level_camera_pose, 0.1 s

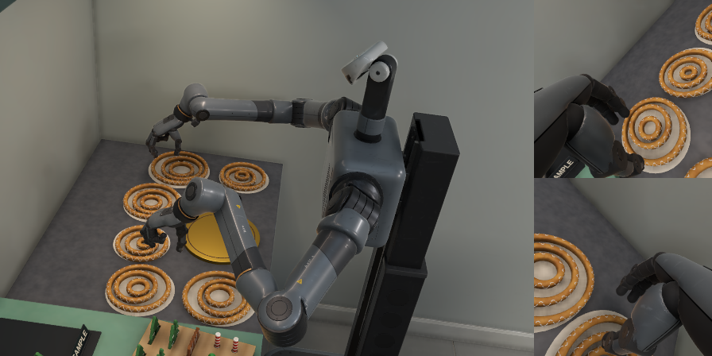R -219 1115 1709, 5 100 0, -99 5 -11, 52, tips 17 12 124, 26 79 125, 6 81 125, -13 40 67. L -145 1045 1179, 3 100 -2, 95 -4 -30, 52, tips 17 -12 124, 26 -79 125, 6 -81 125, -13 -40 67. Base. Camera 1233, 6 57 82, 99 -11 0
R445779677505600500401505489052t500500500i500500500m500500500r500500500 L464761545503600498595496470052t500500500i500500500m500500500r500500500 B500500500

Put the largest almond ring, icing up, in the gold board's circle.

R438785686507600501401507491032t500510500i499488500m500488500 L470772550505600497591495458032t500490500i499512500m500512500
